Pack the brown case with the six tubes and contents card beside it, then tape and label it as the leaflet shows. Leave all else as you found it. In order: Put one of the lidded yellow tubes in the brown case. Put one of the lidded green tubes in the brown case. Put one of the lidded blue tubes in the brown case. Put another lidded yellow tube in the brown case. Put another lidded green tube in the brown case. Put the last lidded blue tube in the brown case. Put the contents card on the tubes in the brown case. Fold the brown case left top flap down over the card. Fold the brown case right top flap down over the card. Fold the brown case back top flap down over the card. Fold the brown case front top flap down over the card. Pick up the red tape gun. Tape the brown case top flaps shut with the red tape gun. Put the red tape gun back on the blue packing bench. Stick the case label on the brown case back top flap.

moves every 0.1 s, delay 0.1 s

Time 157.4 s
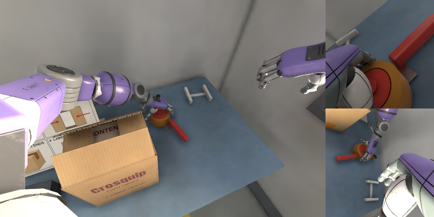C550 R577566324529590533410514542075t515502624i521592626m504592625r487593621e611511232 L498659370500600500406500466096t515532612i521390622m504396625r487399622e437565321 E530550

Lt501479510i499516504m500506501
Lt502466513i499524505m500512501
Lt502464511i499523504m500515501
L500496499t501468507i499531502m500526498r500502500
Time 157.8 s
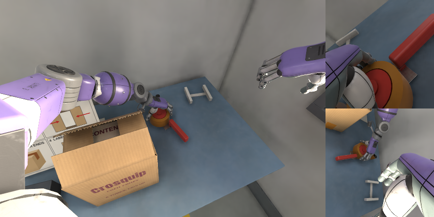C550 R577566324529590533410514542075t515502624i521592626m504592625r487593621e612511232 L498658370500600500406500467096t516517620i521399624m504398625r487398622e437564321 E530550

L500488499t499461504r500507500
L501479500m501525498r500510500e492480506
L501471502t497462504
L501464500i499529502m502526498r501507501
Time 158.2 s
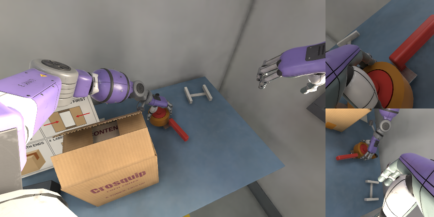C550 R577566324529590533410514542075t515502624i521592626m504592625r487593621e612511232 L498651370500600500406500466096t517515621i521401625m503399625r487402621e434558323 E530550

L499456499
L500448500t495464503m502527498r501508501
L500444500e484460502
L500444499t494465503r500507501
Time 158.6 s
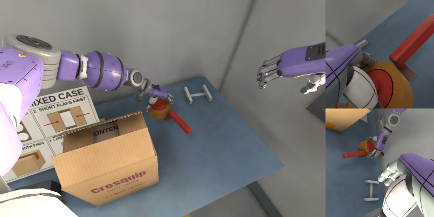C550 R577566324529590533410514542075t515502624i521592626m504592625r487593621e612511232 L498635370500600500406500466096t517516621i521400625m503398625r488402621e427543324 E530550

L501443500
L500444499t493466503i499531502
L501442500e486475494
L500442500e488476494
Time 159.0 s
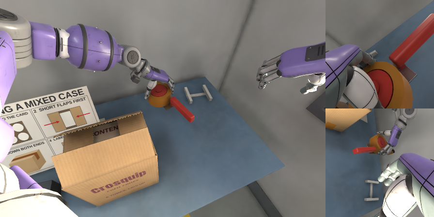C550 R577567324529590533410514542075t515502624i521592626m504592625r487593621e611511232 L497612370500600500406500466096t517517621i522400625m504397625r487401622e420532322 E530550

L501444499e490480494
L500443500e490482493
L500444500e493483494
L500444500t494466503i499531502m502530498r501509501e495484495
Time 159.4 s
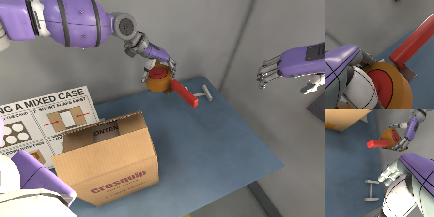C550 R577567324529590533410514542075t515502624i521592626m504592625r487593621e612511232 L497587370500600500406500466096t516517621i522400625m504397625r487401622e416524320 E530550

L501446500e497485496
L501455499e498488497
L501465500e501490499
L500477500
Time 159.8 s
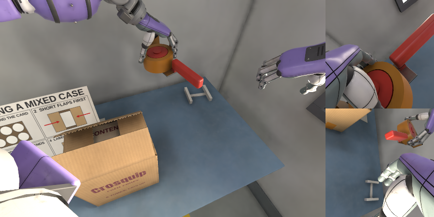C550 R577567324529590533410514542075t515502624i521592626m504592625r487593621e611511232 L497569369500600500406500466096t516517621i522400625m504397625r488401622e415519318 E530550

hold
hold
hold
hold
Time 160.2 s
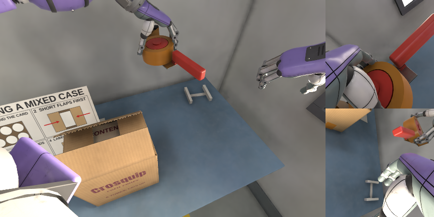C550 R577567324529590533410514542075t515502624i521592626m504592625r487593621e611511232 L497566370500600500406500466096t516517621i522400625m504397625r488401622e416518318 E530550

E491498
E468492
Lt495466503r500509502 E435483
E401474
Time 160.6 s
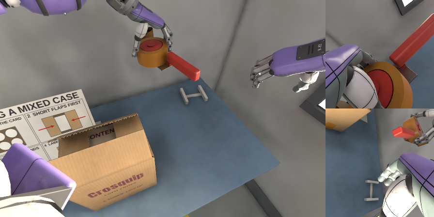C548 R562567334524590537405514528075t515502624i521592626m504592625r487593621e610512249 L476566367500600500412500452096t516517621i522400625m504397625r488401622e403519304 E521548

E379468
Li498530502r500507501 E372466
E384469
E412476
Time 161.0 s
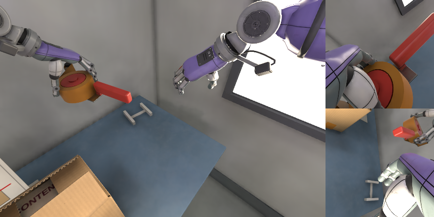C541 R511570350505590544402514483075t515502624i521592626m504592625r487593621e592514294 L420569342500600500442500419096t516517621i522399625m504397626r488401622e381521253 E495541

hold
hold
hold
hold
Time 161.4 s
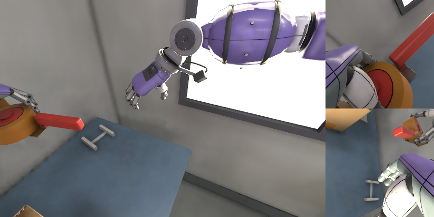C538 R489571349497590544407514466075t515502624i521592626m504592625r487593621e579515309 L401570325500600500457500410096t516517621i522399625m504397626r488401622e379522231 E485538

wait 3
B499501502
B495503508
B489507518
L500498498 B483511529
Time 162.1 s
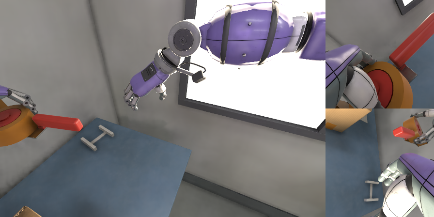C538 R489571349497590544407514466075t515502624i521592626m504592625r487593621e577515308 L401570325500600500457500410096t516517621i522399625m504397626r488401622e379522228 E485538

B476515540
Lt496466503i498531502 B470519549
B465522558
B461524565
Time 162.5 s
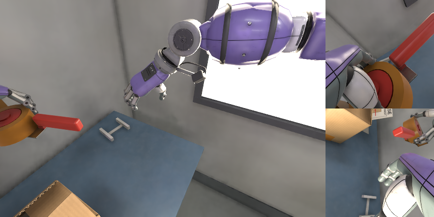C538 R489571349497590544407514466075t515502624i521592626m504592625r487593621e576515308 L401570325500600500457500409096t516517621i522399625m504397626r488401622e378522225 E485538

B456526572
B452528578
B451529581
B450529583
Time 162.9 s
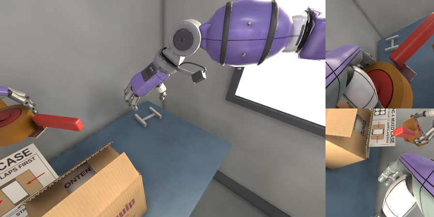C538 R489571349497590544407514466075t515502624i521592626m504592625r487593621e575515308 L401570325500600500457500409096t516517621i522399625m504397626r488401622e378522224 E485538

B449529583
B450529581
B452528578
B454527575
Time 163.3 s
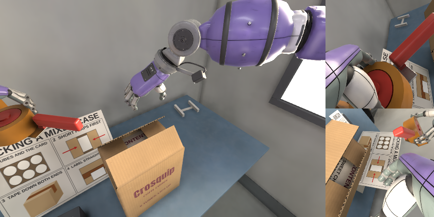C538 R489570349498590544407514466075t515502624i521592626m504592625r487593621e579515309 L401570325500600500457500409096t516517621i522399625m504397626r488401622e380522231 E485538

B457526571
B460524566
B466521557
B471518549
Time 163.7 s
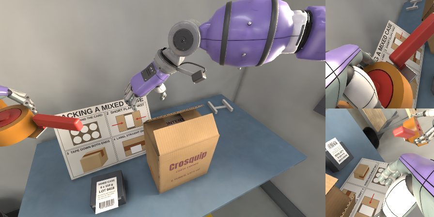C538 R489570349498590544407514466075t515502624i521592626m504592625r487593621e577515309 L401570325500600500457500409096t516517621i522399625m504397626r488401622e379522227 E485538

B477514539
B484510528
B490507517
hold
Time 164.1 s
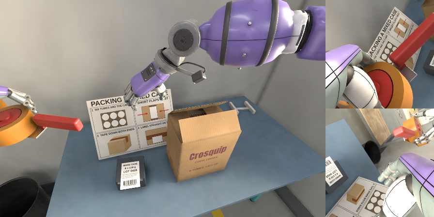C538 R489570349498590544407514466075t515502624i521592626m504592625r487593621e579515309 L401570325500600500457500410096t516517621i522399625m504397626r488401622e379522231 E485538

hold
hold
hold
hold
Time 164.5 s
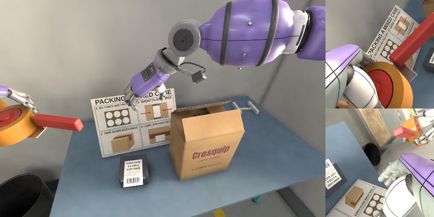C538 R489571349497590544407514466075t515502624i521592626m504592625r487593621e579515308 L401570325500600500457500410096t516517621i522399625m504397626r488401622e379522230 E485538

R500500499501499499500 L501498500501500500500
R504503502506496496500 L510498506505499501500
R508507505511493493500 L521498513510498501500
R510508506513491492500 L531499519515497502500
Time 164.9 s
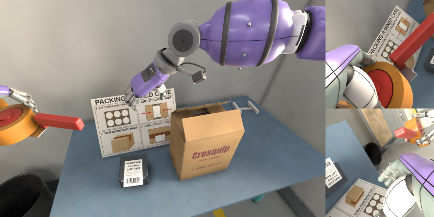C538 R491572350499586551410521463075t515502624i521592626m504592625r487593621e579515308 L405570328499600507459506409096t516517621i522399625m504397626r488401622e379522231 E485538

R510508505514490491500 L537498523518496502500
R510508505514490490500 L539498525520495502500i499532502m501529498r501507501
R510508506515491490500 L540498526520496502500
R509507507514491491500 L541498525520497503500
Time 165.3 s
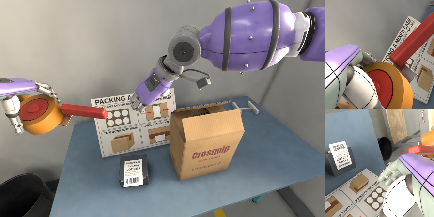C538 R495574353502576565418539457075t515502624i521592626m504592625r487593621e579514308 L418569338495595529464525410096t516517621i522400625m504397626r488401622e380523236 E485538

R507505506514490491500e499494498 L541498525520496503500
R507504506514490490500 L542499526521496502500
R506503507514491489500 L540498526521496502500
R506502507514492489500 L541499527521496502500e517532537
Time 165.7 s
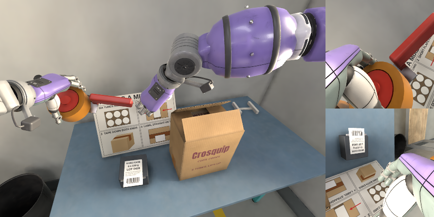C538 R498577357501558581433561457075t515502624i521592626m504592625r487593621e579512308 L437569351489582556467550420096t517517621i522400625m504397626r488401622e384532248 E485538

R504500507514492489500 L540498527521496503500e522531538
R503498507514491489500 L540499527521495503500e527532539
R503498506514491489500 L540499527521495502500e532534538
R502496506514492490500 L539500526520496502500e535533535
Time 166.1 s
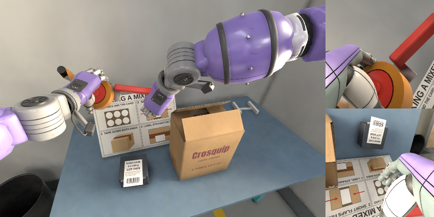C538 R499575360499543590447576463075t515502624i521592626m504592625r487593621e577510308 L451568361483565574469568433096t517517621i522400625m504397626r488401622e395545264 E485538

R501495506514492489500 L538500526520496503500e539530532
R500493505514492489500 L531500521517496502500e535524526
R499492504514492489500 L523499515513497502500
R498492504513492489500 L512500508507498501500
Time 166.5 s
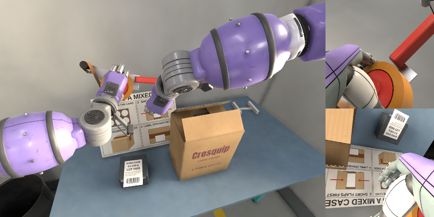C538 R499572362493524597464590474075t515502624i521592626m504592625r487593621e574508308 L465568371477544587470582451096t517517621i522400625m504397626r488401622e409555274 E485538

R497489504514492489500
R497490504513492489500
R498491503512493490500e497504502
R499494502508496494500e502506502
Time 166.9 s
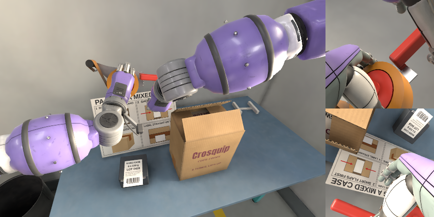C538 R498567365483506598483598491075t515502624i521592626m504592625r487593621e572507309 L467568373476540588470583454096t517517621i522400625m504397626r488401622e410556275 E485538

hold
hold
hold
R498500510
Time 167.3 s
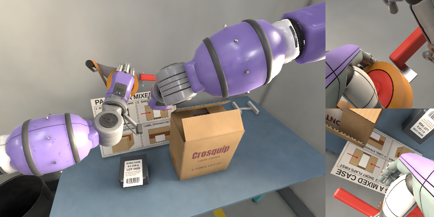C538 R498566365482503598484599494075t515502624i521592626m504592625r487593621e572509309 L467568373476540588470583454096t517517621i522400625m504397626r488401622e410556275 E485538

R496500521501501499500
R494501530
R493501532501501500500
R494500530501501500500
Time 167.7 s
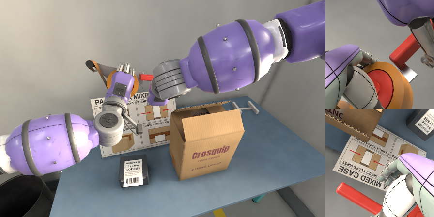C538 R495567376483503599485599495075t515502624i521592626m504592625r487593621e568510311 L467568373476540588470583454096t517517621i522400625m504397626r488401622e410556275 E485538

R496500525
R496500523
R496500523
R496500523
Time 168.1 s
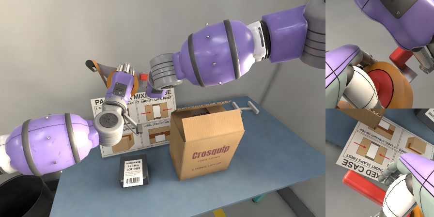C538 R494567385484502599485599496075t515502624i521592626m504592625r487593621e563512313 L467568373476540588470583454096t517517621i522400625m504397626r488401622e410556275 E485538

R497501521
R497500521
R497500518
R498500510
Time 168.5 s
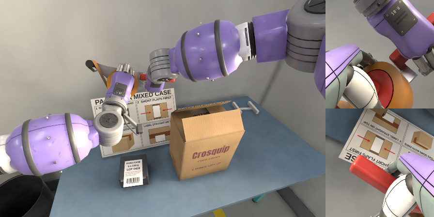C538 R492567394483502599485599496075t515502624i521592626m504592625r487593621e559514314 L467568373476540588470583454096t517517621i522400625m504397626r488401622e410556275 E485538

hold
hold
hold
hold
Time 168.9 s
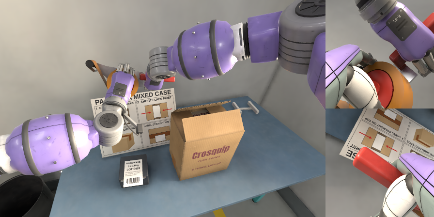C538 R492567396483502599485599496075t515502624i521592626m504592625r487593621e559514314 L467568373476540588470583454096t517517621i522400625m504397626r488401622e410556275 E485538

hold
hold
R501499500
hold
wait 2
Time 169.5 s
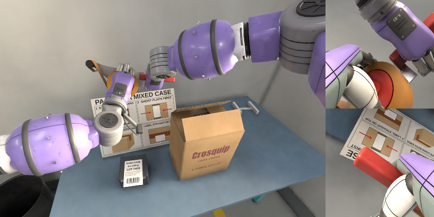C538 R492567396483502599485599496075t515502624i521592626m504592625r487593621e559514314 L467568373476540588470583454096t517517621i522400625m504397626r488401622e410556275 E485538

Rt500518500i500485500m500486500r500484500
Rt500527500i501486501m499489502r499486501
Ri502482499m500483497r498482499
Ri501482498m501483496r499483497
Rt500504500i501482497m501483495r501483496
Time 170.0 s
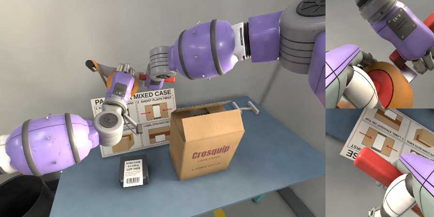C538 R492567396483502599485599496033t515527624i523574626m504576625r486575621e559514314 L467568373476540588470583454096t517517621i522400625m504397626r488401622e410556275 E485538

Ri499483495m501484493r502484495
Ri499484493m500485492r502485493
Ri498484493m500486492r502485492
Ri498485492m500487491r502486491
